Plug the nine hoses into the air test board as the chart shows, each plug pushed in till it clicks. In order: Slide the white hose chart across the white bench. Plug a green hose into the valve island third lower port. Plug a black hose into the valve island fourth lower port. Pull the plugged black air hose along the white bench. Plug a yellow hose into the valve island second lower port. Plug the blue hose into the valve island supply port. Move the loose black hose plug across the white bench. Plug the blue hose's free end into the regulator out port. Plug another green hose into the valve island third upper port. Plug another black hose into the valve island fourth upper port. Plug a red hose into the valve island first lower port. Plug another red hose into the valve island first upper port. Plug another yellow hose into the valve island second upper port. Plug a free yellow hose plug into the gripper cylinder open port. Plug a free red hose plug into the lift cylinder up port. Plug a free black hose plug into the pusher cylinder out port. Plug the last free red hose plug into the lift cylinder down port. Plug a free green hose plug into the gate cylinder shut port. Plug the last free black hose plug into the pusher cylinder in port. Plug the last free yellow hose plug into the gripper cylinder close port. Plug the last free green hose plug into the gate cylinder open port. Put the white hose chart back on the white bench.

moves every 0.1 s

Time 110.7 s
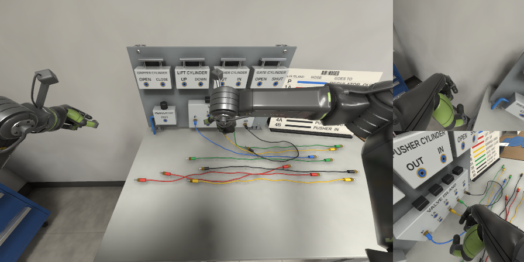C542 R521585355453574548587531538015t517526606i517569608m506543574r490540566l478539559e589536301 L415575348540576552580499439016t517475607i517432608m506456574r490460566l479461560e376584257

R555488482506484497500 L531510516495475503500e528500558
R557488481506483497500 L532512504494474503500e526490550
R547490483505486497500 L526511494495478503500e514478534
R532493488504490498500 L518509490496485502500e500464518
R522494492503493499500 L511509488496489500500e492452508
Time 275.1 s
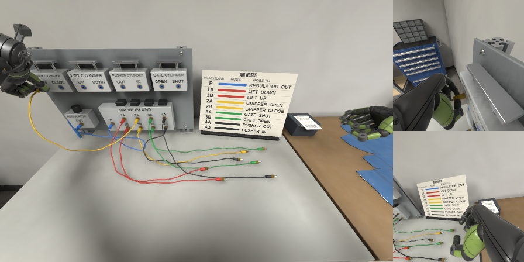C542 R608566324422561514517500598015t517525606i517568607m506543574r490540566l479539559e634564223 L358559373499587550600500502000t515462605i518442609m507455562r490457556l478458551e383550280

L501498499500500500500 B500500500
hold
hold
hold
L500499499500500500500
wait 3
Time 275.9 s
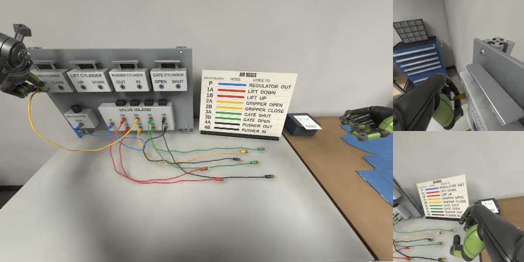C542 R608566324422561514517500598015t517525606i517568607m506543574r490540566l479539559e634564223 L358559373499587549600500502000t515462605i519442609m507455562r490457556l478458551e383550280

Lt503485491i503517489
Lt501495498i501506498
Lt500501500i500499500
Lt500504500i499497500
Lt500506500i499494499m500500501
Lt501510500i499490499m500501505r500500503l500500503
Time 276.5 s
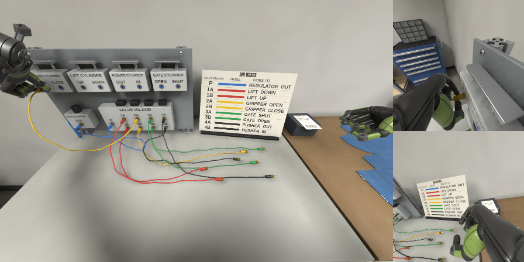C542 R608566324422561514517500598015t517525606i517568607m506543574r490540566l479539559e634564223 L358559373499587549600500502006t515467605i518437609m507455563r490457556l478458551e383550280

Lt502509501i499491498m500501506r500502506l501502505
Lt501505501i499496499m500500506r500504505l501502506
L500498498t501502501m500500506r500502505l501501503
L500495497i500502501m500501505r500500503l500500502
L501491494500501500500i500501500m499501504r500499503l500500502
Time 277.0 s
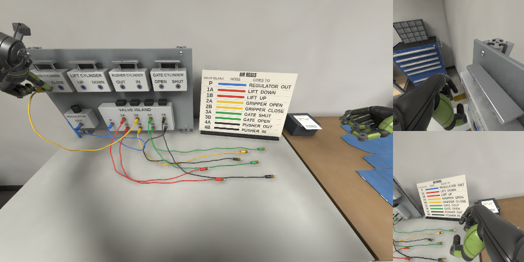C542 R608566324422561514517500598015t517525606i517568607m506543574r490540566l479539559e634564223 L358558372499587549600500502015t517474606i517431608m507456573r490459564l478460557e383550280

L501485487500503500500i500501500r500500502
L501480479500505500500m500500501
L506478470499508500500r500501501l500501501
L514478466498510500500
L528483469498511500500
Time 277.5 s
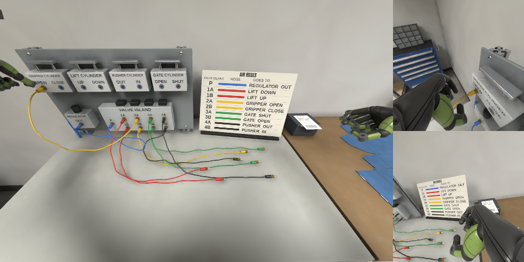C541 R608566324422561514517500599015t517525606i517568607m506543574r490540566l479539559e634564224 L363547359505588548599500489015t517474606i517432608m506457574r490460566l478461559e377548271

L541489475497513500500l501500500
L551494481497513500500
L557497485497513500500
L559498487497513500500
L559498487497513500500
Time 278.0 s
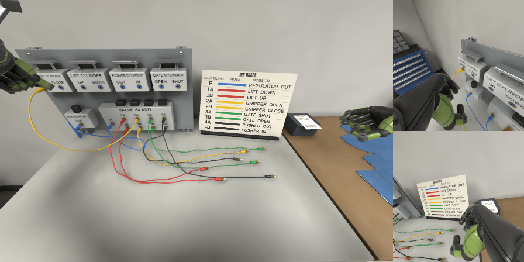C541 R608566325422561514517500598015t517525606i517568607m506543574r490540566l479539559e634564224 L392545349514590541594501466015t517474606i517432608m506457574r490460566l479461559e375548268

L559498486497513500500e505487506
L559498486497513500500e505477502
L559497486497513501500e507473503
L559498486497513501500e510470504
L558500487498513500500e512471505
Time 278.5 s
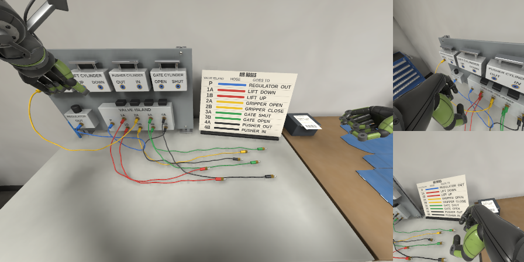C541 R608566324422561514517500598015t517525606i517568607m506543574r490540566l479539559e633564224 L424544341521592533583501445015t517474606i517432608m506457574r490460566l479461559e379537270

L557503487498513500500e514474508
L554511487498513501500e515482512
L551519488498513501500e515490515
L548527489498513501500
L546533489498512501500
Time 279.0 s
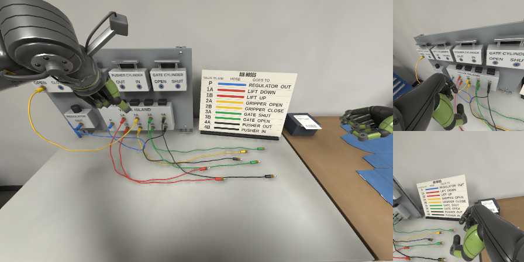C541 R608566325422561514517500598015t517525606i517568607m506543574r490540566l479539559e633564224 L453554333525594524568501427015t517474606i517432608m506457574r490460566l479461559e387528277

L545535489498512501500
L546535489498513501500
L546535489498513502500
L545535489498513502500
L545535489499513501500e532506526
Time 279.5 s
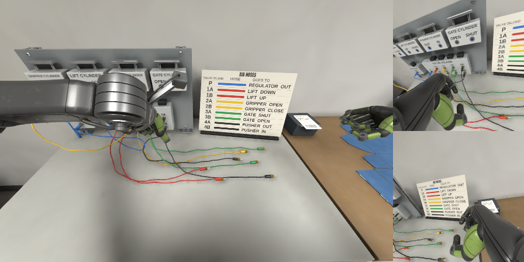C542 R608566325422561514517500598015t517525606i517568607m506543574r490540566l479539559e633564224 L479575327526595515548500412015t517474606i517432608m506457574r490460566l479461559e400531291

L545535489499512501500e535507526
L546535489499512502500e539509526
L546535489499513502500
L546535488499513502500
L545535488500512501500
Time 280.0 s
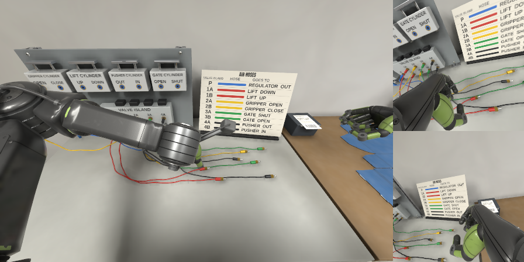C542 R607566324422561514517500598015t517525606i517568607m506543574r490540566l479539559e633564223 L505595320525597507526500403015t517474606i517432608m506457574r490460566l479461559e421537305

L542535490500512501500
L537534491499512502500e535526512
L527533493500512502500
L516532496500512502500
L506528498500511501500
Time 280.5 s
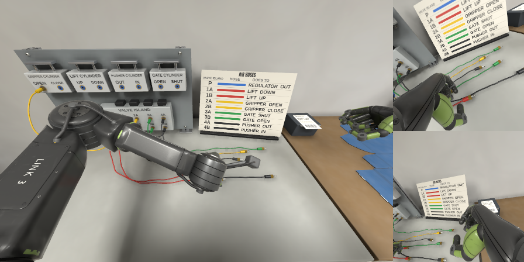C542 R607566324422561514517500598015t517525606i517568607m506543574r490540566l479539559e633564223 L520614316521598500504499400015t517474606i517432608m506457574r490460566l479461559e437549310

L501521499500508501500
L499511499
L499503499500501500500
hold
hold
L499499500
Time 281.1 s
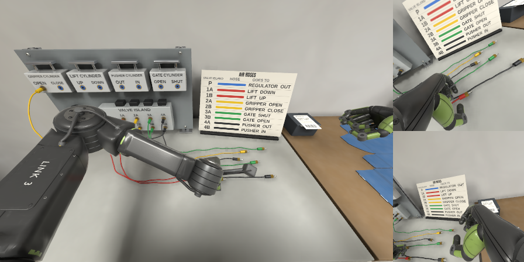C542 R607566324422561514517500598015t517525606i517568607m506543574r490540566l479539559e633564223 L520618316521598499498499400015t517474606i517432608m506457574r490460566l479461559e437552310

L499500501
L499502502
L500503503501500500500
L500503503501499500500
L500502502
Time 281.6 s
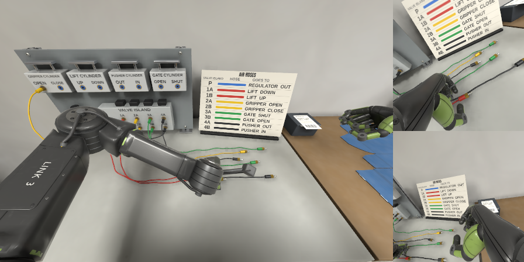C542 R607566324422561514517500598015t517525606i517568607m506543574r490540566l479539559e633564223 L521620318521598500499500400015t517474606i517432608m506457574r490460566l479461559e437553310

L500502502
L500502503
L499503503
L499503503501499500500
L499503502
